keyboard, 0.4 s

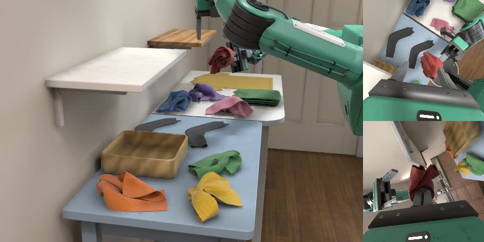R 151 246 1455, -52 -6 -85, 23 95 -21, 4. L 102 167 1451, 1 95 30, 99 -5 15, 77. Base. Camera 1328, 0 31 95, 100 -1 0

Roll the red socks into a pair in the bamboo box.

R> d2 f4 s1 i7 q1 j11 x3 L> d8 f8 s14 i3 e14 j1 x1
